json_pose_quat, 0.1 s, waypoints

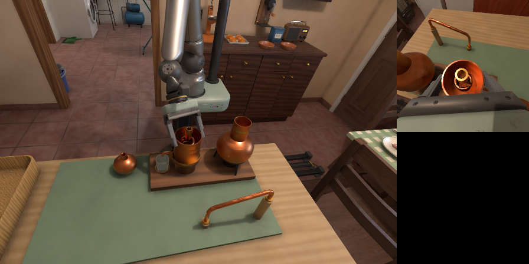R 507 -95 983, 65 21 -73, 31 -95 0, 89. Camera 960 -204 1429, -72 22 -66, 20 97 11
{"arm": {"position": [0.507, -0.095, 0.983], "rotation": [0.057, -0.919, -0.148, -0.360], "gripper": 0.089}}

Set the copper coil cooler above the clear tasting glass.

{"arm": {"rotation": [0.057, -0.919, -0.146, -0.361], "gripper": 0.109}}
